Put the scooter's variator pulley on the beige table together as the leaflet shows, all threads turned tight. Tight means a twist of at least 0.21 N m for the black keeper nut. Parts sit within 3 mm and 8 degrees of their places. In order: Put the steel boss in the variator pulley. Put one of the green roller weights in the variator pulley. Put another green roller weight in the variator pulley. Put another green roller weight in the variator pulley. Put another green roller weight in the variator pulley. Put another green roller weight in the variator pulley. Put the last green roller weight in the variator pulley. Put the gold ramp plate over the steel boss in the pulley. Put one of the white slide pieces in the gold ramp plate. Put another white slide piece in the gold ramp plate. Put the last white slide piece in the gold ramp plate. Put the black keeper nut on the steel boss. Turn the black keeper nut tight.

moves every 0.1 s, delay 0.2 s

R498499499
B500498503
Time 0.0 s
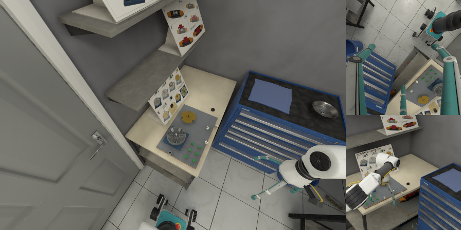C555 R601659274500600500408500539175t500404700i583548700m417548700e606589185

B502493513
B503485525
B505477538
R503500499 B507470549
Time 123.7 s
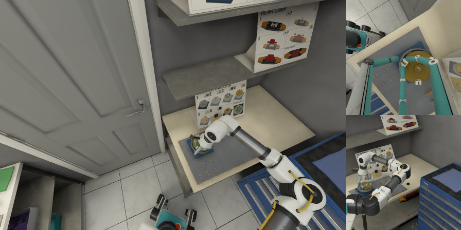C555 R540706329486599511562500578024t500478699i515506698m485506698e615640262

R499500500500500498500
R498502501500501496500
R498503501
R498503500500500497500
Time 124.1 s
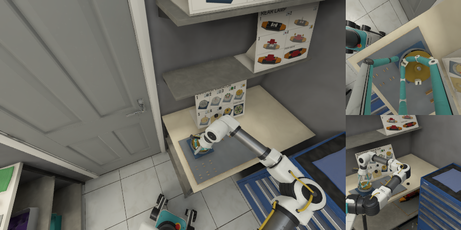C555 R540706329488599511563499578024t500478699i515506698m485506698e614640262

R498502500
R498501500500500499500
R497500501
R497500501499500499500
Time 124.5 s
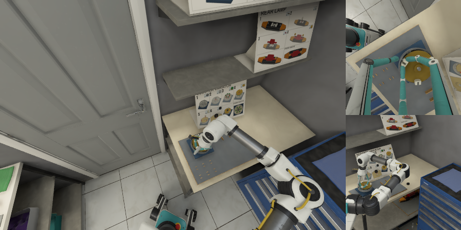C555 R540707330490599511563498578024t500478699i515506698m485506698e613640263

R496501501497500497500
R496501501495500494500
R496500501
hold
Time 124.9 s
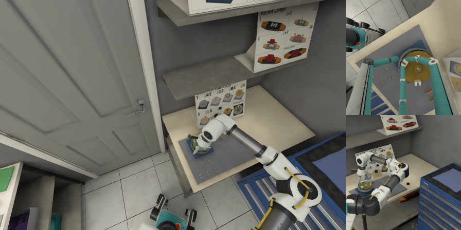C555 R539708330493599508563498578024t500478699i515506698m485506698e611639266

hold
hold
R498500500499500499500
R498501500499500498500
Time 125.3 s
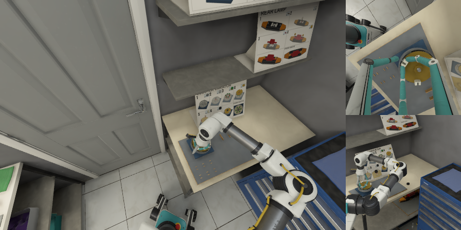C555 R539708330496600506563498578024t500478699i515506698m485506698e609638267

R498502500
hold
R499501499499500499500
R500500498499500498500
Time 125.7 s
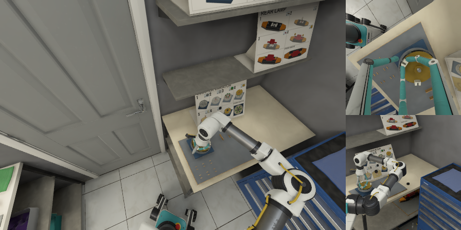C555 R540709330497600505563498578024t500478699i514506698m485506698e608638268

R499500499498500497500
R498500500497500496500
R498501501496500495500
R497501502496500495500
